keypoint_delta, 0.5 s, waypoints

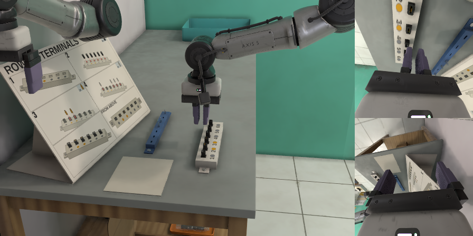R -321 254 713, 0 100 0, -99 0 17, 94. L 52 445 952, 0 100 0, -98 0 17, 12. Camera 519, -1 42 91, 100 2 0

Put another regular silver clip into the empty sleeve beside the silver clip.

R500500500 L412487579500500500500500500
